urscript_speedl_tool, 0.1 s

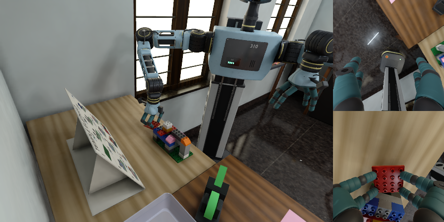R -29 579 789, 0 100 0, 50 0 87, 41, tips 19 -29 114, 19 28 114, -19 29 114, -19 -29 114. L 491 312 606, 0 100 1, -100 0 -1, 112, tips 19 66 131, 19 -66 131, -19 -66 131, -19 66 131. Base. Camera 624, 4 53 85, 100 -8 0

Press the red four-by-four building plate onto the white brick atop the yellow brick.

speedl(in_tool([-0.050, -0.029, -0.169, 0.00, -0.01, -1.42]), a=5) # right
rq_move(195) # right
set_thumb([0.000, 0.000, 0.000]) # right
set_index([0.000, -0.010, -0.001]) # right
set_middle([0.000, 0.000, 0.000]) # right
set_ring([0.000, 0.010, -0.001]) # right
speedl(in_tool([0.000, 0.000, 0.000, 0.00, 0.00, 0.00]), a=5) # left
rq_move(0) # left
set_thumb([0.000, 0.000, 0.000]) # left
set_index([0.000, 0.000, 0.000]) # left
set_middle([0.000, 0.000, 0.000]) # left
set_ring([0.000, 0.000, 0.000]) # left
set_base([0.000, 0.000, 0.00])
